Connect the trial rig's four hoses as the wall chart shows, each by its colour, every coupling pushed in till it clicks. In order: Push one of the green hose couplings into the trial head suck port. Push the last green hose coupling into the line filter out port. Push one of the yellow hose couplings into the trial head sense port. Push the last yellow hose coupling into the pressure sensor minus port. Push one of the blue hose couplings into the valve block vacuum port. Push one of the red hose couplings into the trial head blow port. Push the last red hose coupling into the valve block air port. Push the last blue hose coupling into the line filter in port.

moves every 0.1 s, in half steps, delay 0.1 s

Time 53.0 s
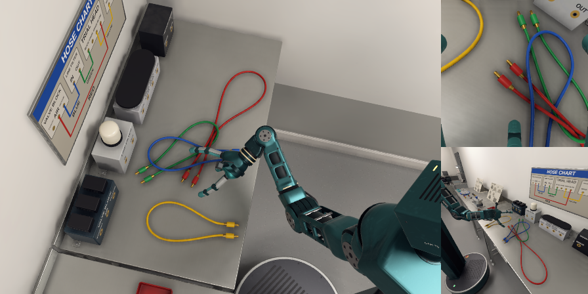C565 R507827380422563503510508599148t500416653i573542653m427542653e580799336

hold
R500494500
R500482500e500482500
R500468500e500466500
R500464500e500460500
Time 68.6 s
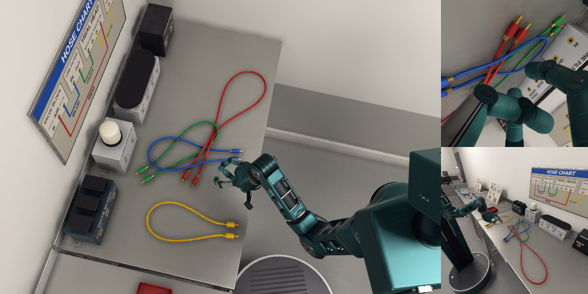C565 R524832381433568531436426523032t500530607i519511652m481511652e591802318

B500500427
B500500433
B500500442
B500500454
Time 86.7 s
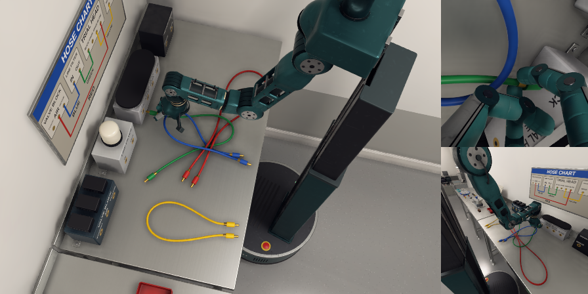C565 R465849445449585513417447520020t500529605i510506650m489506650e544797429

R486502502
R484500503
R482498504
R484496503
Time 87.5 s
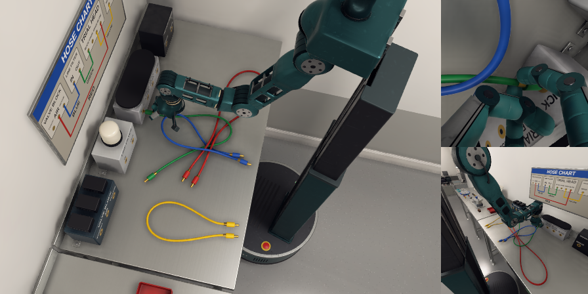C565 R460849446449585512417448519020t500530605i510506650m489506650e539795430

hold
hold
R480498505t500500499
R472498507t500500498
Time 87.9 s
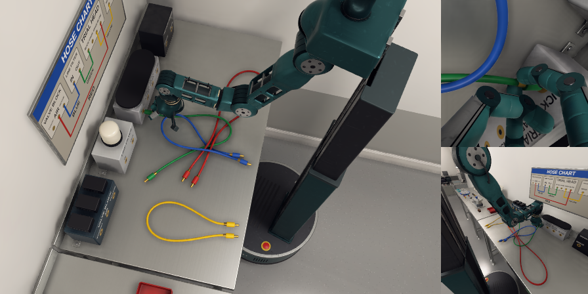C565 R460849446449585512417448519020t500529607i510506650m489506650e539795430

R462498509
R454498511
R452498510
R450498511
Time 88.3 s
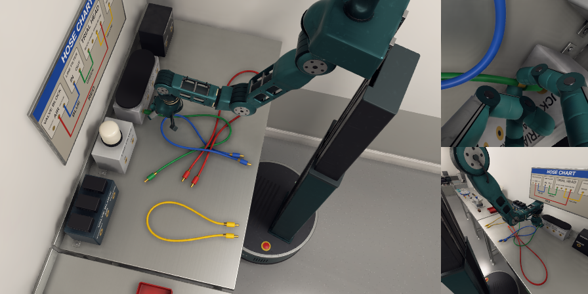C565 R459849446451586512416449519019t500530605i510506649m489506650e536793430

R456500510t500500501
R460500508t500500502
R472500507
R484500503
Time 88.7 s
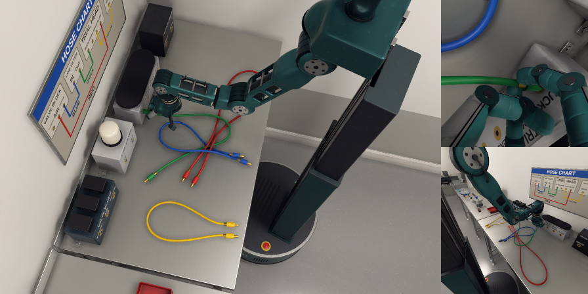C565 R458849446451586512416449520019t500530606i510506649m489506649e535793431

R494500501t500500498
R500500500
R504500500
R506500499
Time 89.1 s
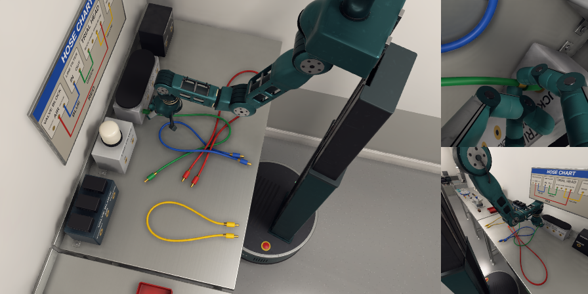C565 R458849446449585512417448519019t500530605i510506649m489506650e538795430

Rt500500501
hold
Rt500500502i484491489
hold
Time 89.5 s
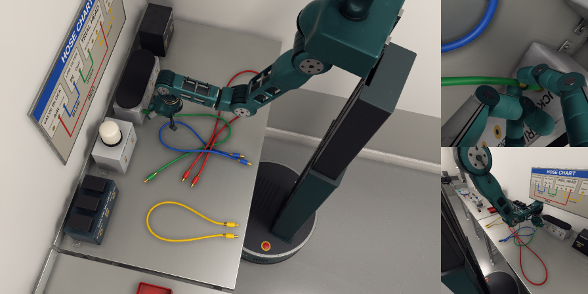C565 R459849446448585512417447519020t500530605i511506650m489507650e538795430

Ri500500497m497502499
Ri508505499m492505499
Rt500500499i508505499m492505499
Rt500499498i508505499m491505499
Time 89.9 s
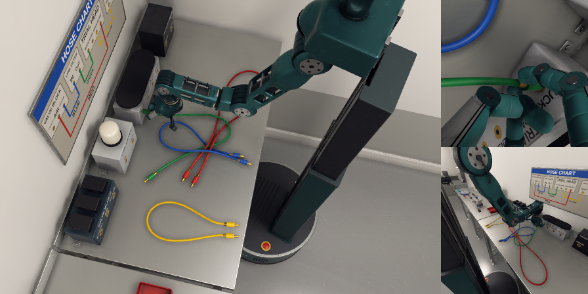C565 R459849446449585512417447519023t500529607i512507648m486508649e539795430

Ri506504502m496502502
Rt500500499i502501503m500500502
Ri499500504m502499503
Rt500500501
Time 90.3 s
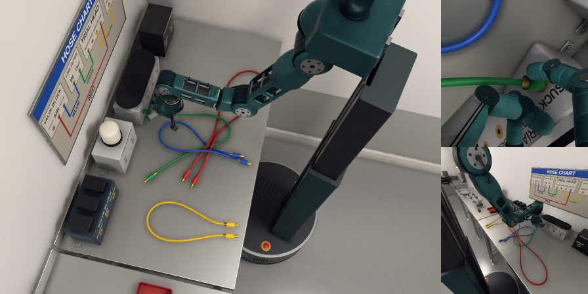C565 R459849446449585512417447519035t500529605i521512650m479512651e539795430

hold
Rt500500502
hold
hold
R505476496502500508500
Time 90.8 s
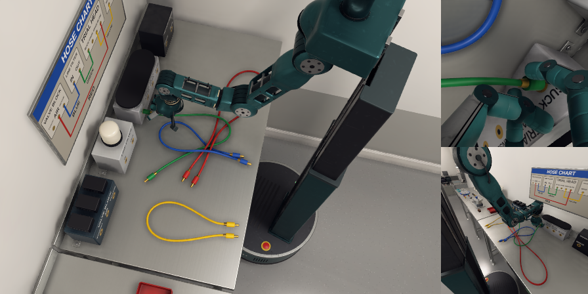C565 R459849446449585512417447519032t500529607i519511652m481511652e539795430

R510454489503496516500
R517452456504482518500
R518464422502468514500
R517480401503454510500
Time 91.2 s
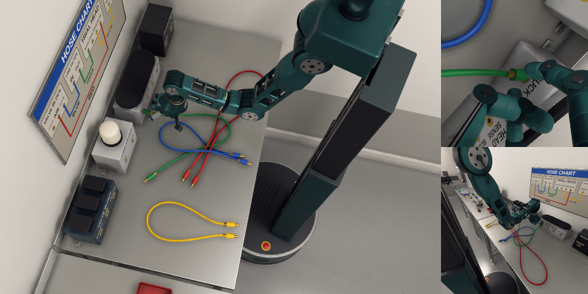C565 R461841440440579509422439512032t500529607i519511652m481511652e545798428

R510494397503444507500
R504504398504440505500
R500508402503438501500
R500512402500438500500
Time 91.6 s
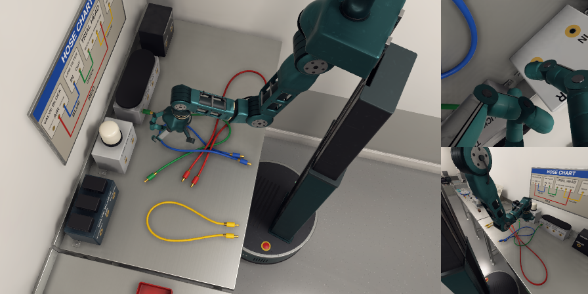C565 R463839419437577487426436480032t500529607i519511652m481511652e551800423

R497516402499440498500
R498520408500450496500
R497524419499462494500
R497528444499474494500
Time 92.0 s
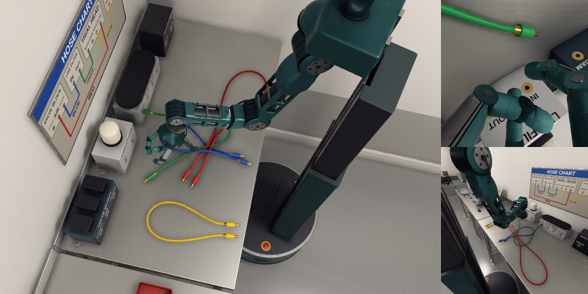C565 R464843398449578464438437452032t500529607i519511652m481511652e547799419

R498526468500484496500
R499516489499492498500
hold
R501500502
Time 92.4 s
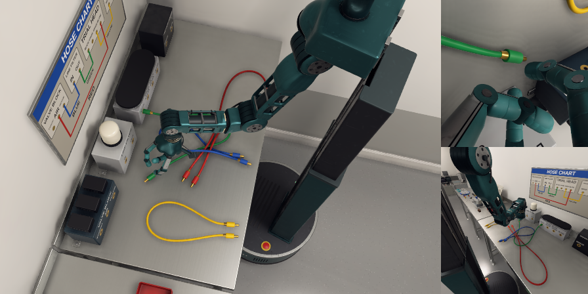C565 R464848392455579459442439446032t500529607i519511652m481511652e544798417

hold
R500502500
R501512497500502500500
R505526497
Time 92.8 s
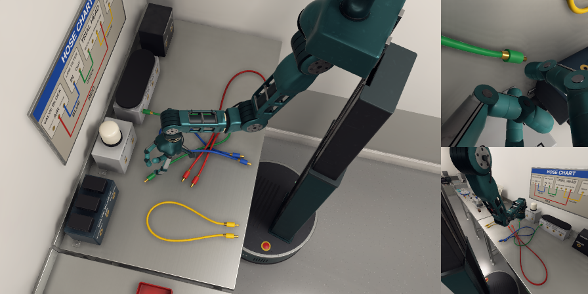C565 R464848392455579459442439447032t500529607i519511652m481511652e544798417

R505536497499504498500
R504538498
R502534499
R502528499
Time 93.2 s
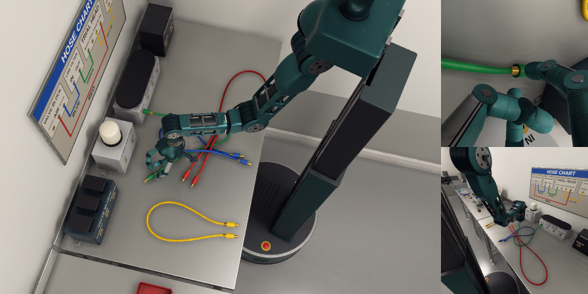C565 R464855391455579459440439448032t500529607i519511652m481511652e545798417

R500518500
R500512500
hold
hold
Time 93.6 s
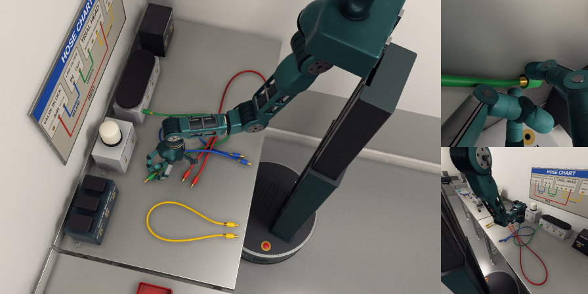C565 R465859391455579459440439448032t500529607i519511652m481511652e545798417

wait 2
Ri491495501m509495501
Ri482490490m518490490
Ri482490490m518490490
Ri483490489m517490489
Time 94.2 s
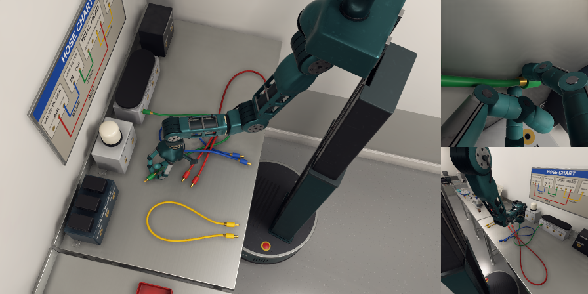C565 R464859391454579459440439448022t500529607i512507652m487507652e545798417

Ri483490488m517490488
hold
Rt500500499
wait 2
R500472504500502500500
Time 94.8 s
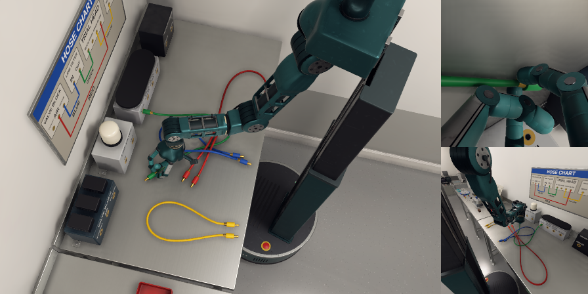C565 R465859391454579459440439448019t500529606i511506649m489506649e545798417

R502446508503508501500
R508438521504526505500
R517448532505546506500
R522462541506558508500
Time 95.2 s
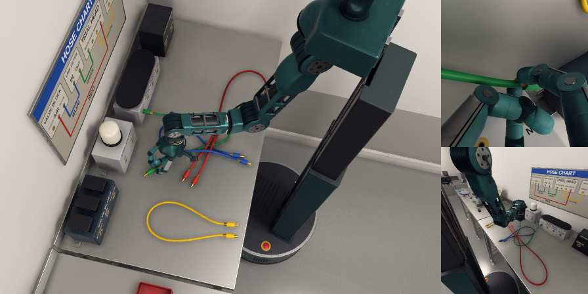C565 R465850394450579464437439452019t500529606i510506649m489506649e547799417

R521472543508564507500
R519482544508566507500
R515486546509566505500
R513494545508558503500
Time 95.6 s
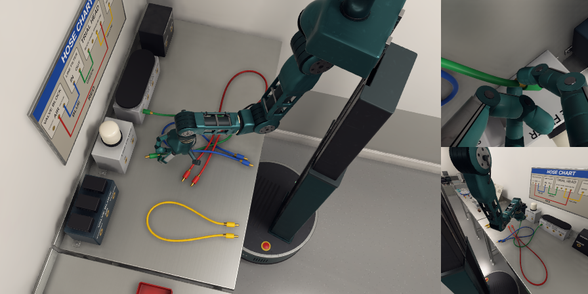C565 R469844403437577494425437480019t500529606i510506649m489506649e555801418

R505496542508548503500
R500502536505534502500
R495502527503524501500
R495502518503512501500
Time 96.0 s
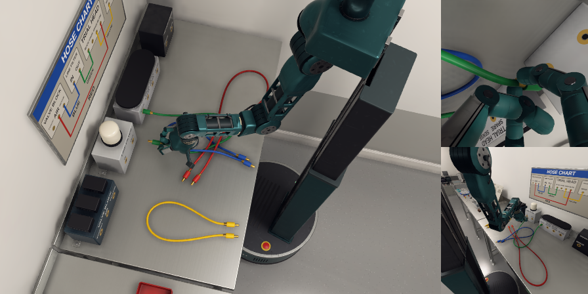C565 R470843413438575521423436503019t500529606i510506649m489506649e555801417

hold
hold
hold
R491508495493502495500
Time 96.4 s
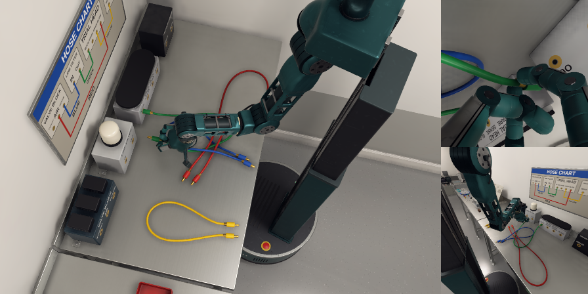C565 R469843415439575525424435507019t500529606i510506649m489506649e554801417

R480516492484502490500
R470520492476502487500
R466518494472500484500
R462512499472500484500
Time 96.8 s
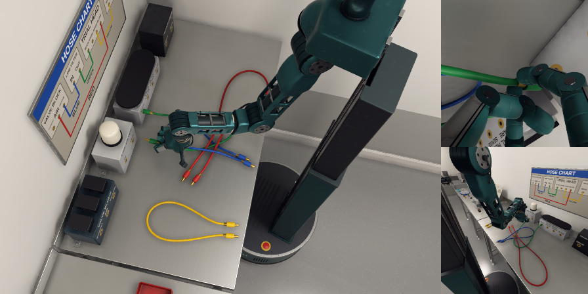C565 R466846414443580518420441514019t500529606i510506649m489506649e549799418

R461508503477500484500
R467504505484500490500
R473500504
R479500503
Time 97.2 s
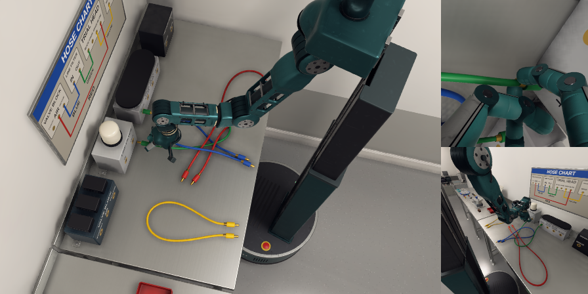C565 R459849413452588505415453522019t500529606i510506649m489506649e537794420

R482500504
R482498504
R484498503
R484500503
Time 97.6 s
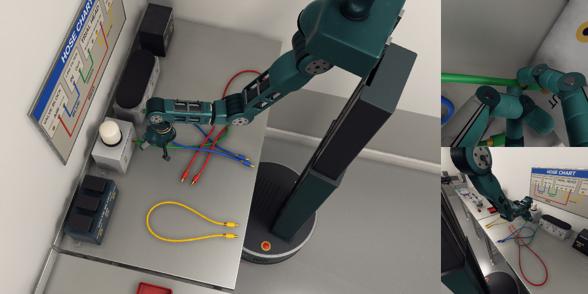C565 R455848414452588504415453523019t500529606i510506649m489506649e533792420

R482498504
R484498503
hold
hold
